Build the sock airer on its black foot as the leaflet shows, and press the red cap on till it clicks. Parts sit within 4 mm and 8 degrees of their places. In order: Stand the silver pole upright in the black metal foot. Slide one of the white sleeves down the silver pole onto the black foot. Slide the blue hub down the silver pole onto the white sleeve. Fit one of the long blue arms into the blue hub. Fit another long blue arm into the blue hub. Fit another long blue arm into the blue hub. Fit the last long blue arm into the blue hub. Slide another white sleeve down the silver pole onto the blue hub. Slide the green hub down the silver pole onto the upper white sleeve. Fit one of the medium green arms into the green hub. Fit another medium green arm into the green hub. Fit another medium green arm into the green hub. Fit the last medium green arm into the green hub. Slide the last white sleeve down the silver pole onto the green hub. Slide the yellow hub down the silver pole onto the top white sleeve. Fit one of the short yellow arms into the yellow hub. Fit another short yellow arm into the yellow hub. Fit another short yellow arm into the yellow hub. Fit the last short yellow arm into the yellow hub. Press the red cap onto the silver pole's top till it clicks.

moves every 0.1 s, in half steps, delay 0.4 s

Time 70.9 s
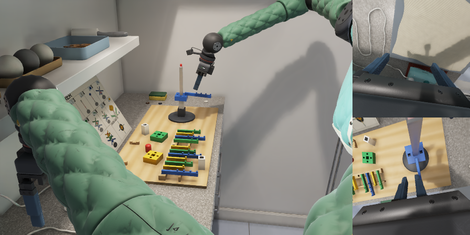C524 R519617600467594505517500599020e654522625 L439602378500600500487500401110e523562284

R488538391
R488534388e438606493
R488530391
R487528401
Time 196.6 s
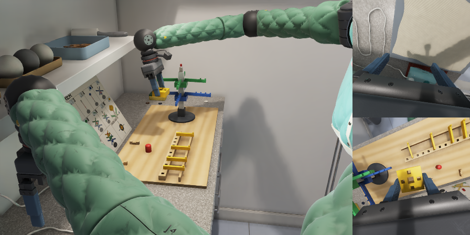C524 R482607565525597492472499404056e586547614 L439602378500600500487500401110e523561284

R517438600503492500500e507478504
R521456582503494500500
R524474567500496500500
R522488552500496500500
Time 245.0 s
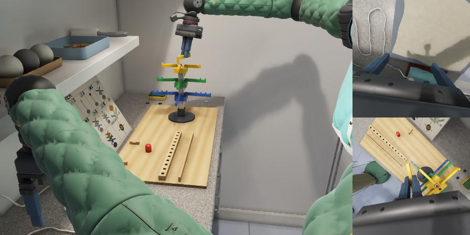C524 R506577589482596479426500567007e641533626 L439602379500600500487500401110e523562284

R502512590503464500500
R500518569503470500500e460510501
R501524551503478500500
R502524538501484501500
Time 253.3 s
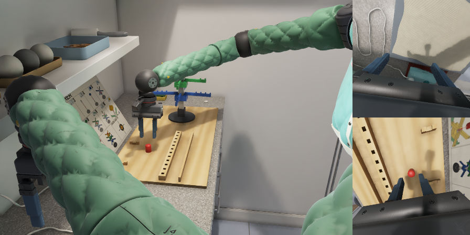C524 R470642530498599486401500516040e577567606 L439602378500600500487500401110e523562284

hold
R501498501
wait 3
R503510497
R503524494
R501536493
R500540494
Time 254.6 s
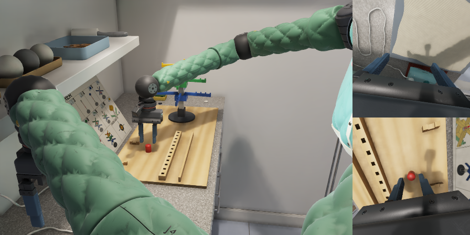C524 R469649529498599486401500516040e576569605 L439602378500600500487500401110e523562284

hold
hold
hold
R501494501
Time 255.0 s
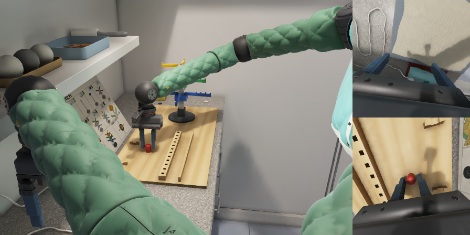C524 R469653529499599487401501516023e575572603 L438602378500600500487500401110e523562284

R501484501
R503466500
R504440504
R507416510
R510396518
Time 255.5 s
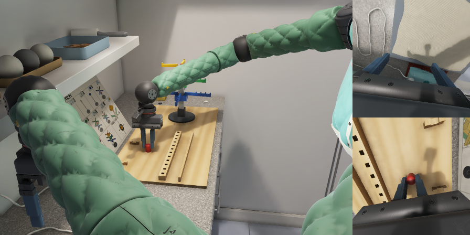C524 R469653529498599487401501516022e575572603 L439602378500600500487500401110e523562284

R513388524
R515386534e512458517
R516384538e512452517
R518382545
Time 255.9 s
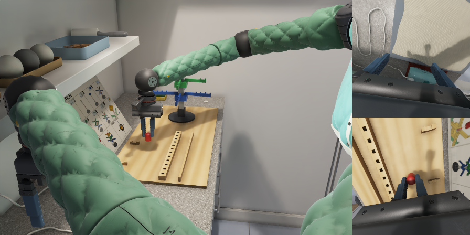C524 R470639531498599487401500516022e577567606 L438602378500600500487500401110e523561284

R521382548500500500500
R523388551
R525388555
R526404559
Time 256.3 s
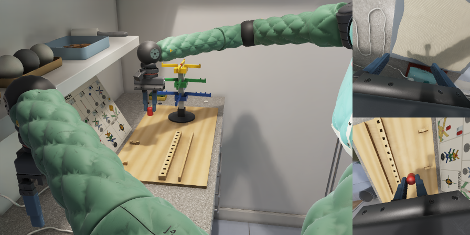C524 R473614538498599487401500516022e582557611 L439602378500600500487500401110e523562284

R529426567
R532452579
R537472591
R541486601e554486516
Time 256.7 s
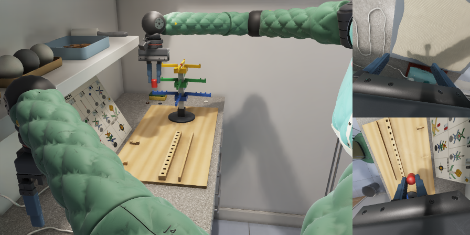C524 R477590550498599487401500516022e590547616 L439602378500600500487500401110e523562284

R546492608e560484516
R549496611
R549498614
R546496611
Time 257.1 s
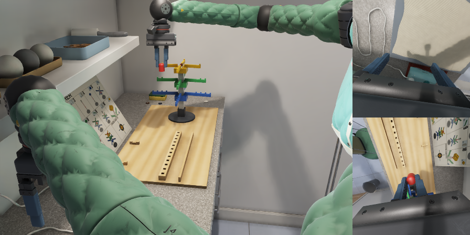C524 R484582569498599486401500516022e602543620 L439602378500600500487500401110e523562284

R544496610
R540496591
R534498572
R525502549
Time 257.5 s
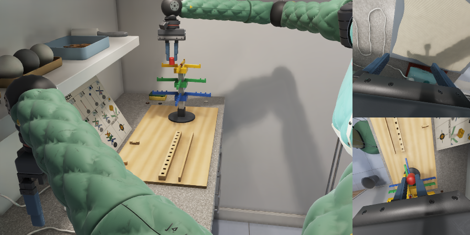C524 R494582594498599486401500516022e618539624 L439602378500600500487500401110e523562284

R520504539
R512504517
R506504500
hold
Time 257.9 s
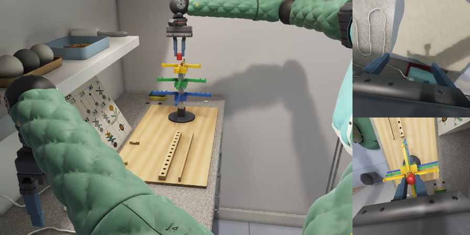C524 R502582612498599486401500516022e629537625 L439602378500600500487500401110e523562284

R503498494
hold
hold
hold
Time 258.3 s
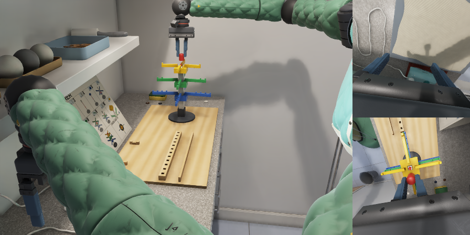C524 R504584616498599487401500516022e632536626 L439602378500600500487500401110e523562284

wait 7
R501496484
R498498473
R497502472
R498506476
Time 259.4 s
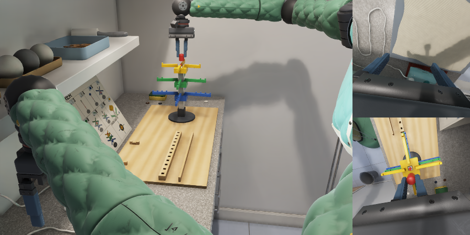C524 R504584616498599487401500516022e632536626 L439602378500600500487500401110e523562284

R501506487
R503506494
R503506497
R503508497499500501500
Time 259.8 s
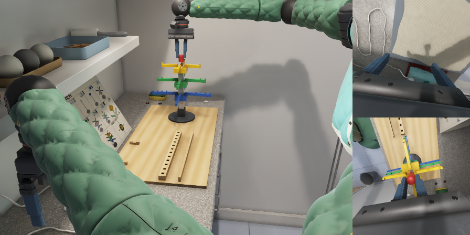C524 R503584612498599487401500516022e631536626 L439602378500600500487500401110e523562284

R501508499
R503506500499500501500
R503502497
hold
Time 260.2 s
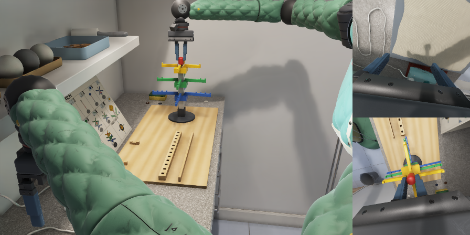C524 R503587611498599487401500516022e631537626 L439602378500600500487500401110e523562284

hold
hold
R503500497
R503506497
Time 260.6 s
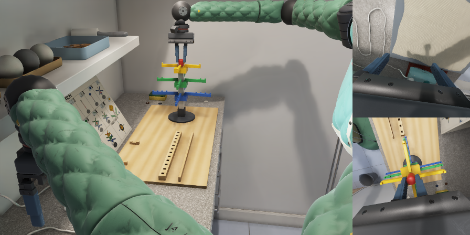C524 R503589611497599485401500516022e632537626 L439602378500600500487500401110e523562284

R503508497
R501514499
R501518499
R501522499
R501524499
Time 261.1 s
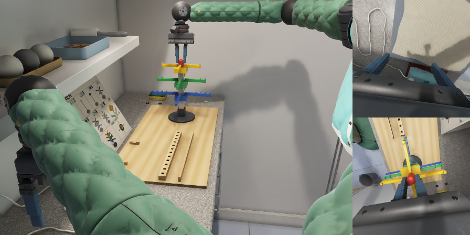C524 R503589611497599486401500516022e632537626 L439602378500600500487500401110e523562284

hold
hold
R504508499
R504496499500500500523
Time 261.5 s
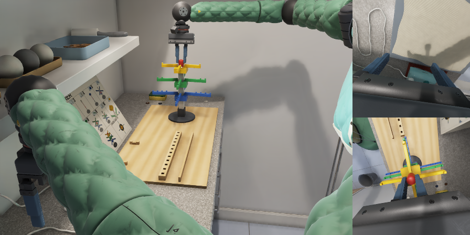C524 R503589611497599485401499516022e632537626 L439602378500600500487500401110e523562285

R501494499500500500500
R503494497
hold
R506490494
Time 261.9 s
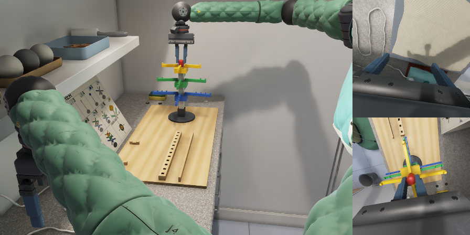C524 R503589611497599486401500516022e631537626 L438603378500600500487500401110e522562285

R504480496
R503466497
R503450494
R505440483
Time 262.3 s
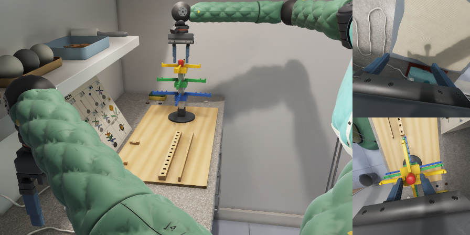C524 R503589611497599485401500516045e632537626 L438602379500600500487500401110e523562284

R519444452
R534456419
R541468400
R539474399e496494501
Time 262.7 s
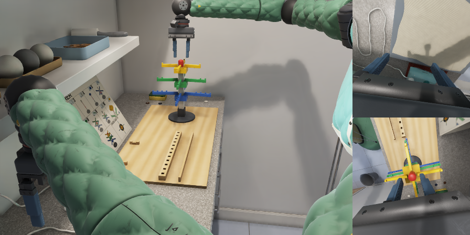C524 R503581610497599485401500516045e632536626 L439602378500600500487500401110e523562284

R535480409
R528482427
R520490450
R514492469
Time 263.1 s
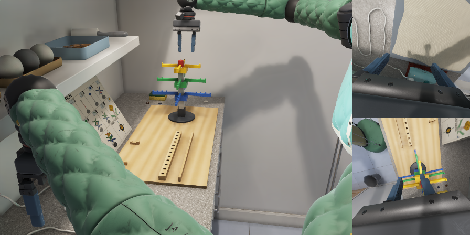C524 R510573593497599486401499516045e635535626 L439602378500600500487500401110e523562284

R508494483
hold
hold
hold
